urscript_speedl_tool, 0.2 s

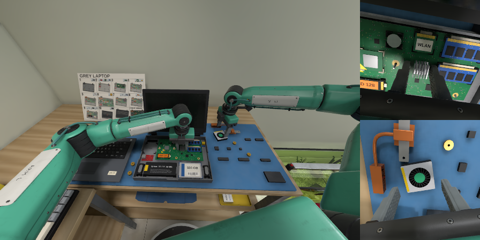R 230 472 456, -1 100 0, 23 0 -97, 70. L 10 511 367, 2 100 -2, 100 -2 -4, 33. Base. Camera 1341, 0 66 75, 100 0 0

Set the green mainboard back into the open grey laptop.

speedl(in_tool([0.000, 0.000, 0.000, 0.00, 0.00, 0.00]), a=5) # right
rq_move(92) # right
speedl(in_tool([0.002, -0.002, 0.000, 0.00, 0.01, -0.01]), a=5) # left
rq_move(173) # left
set_base([0.000, 0.000, 0.00])
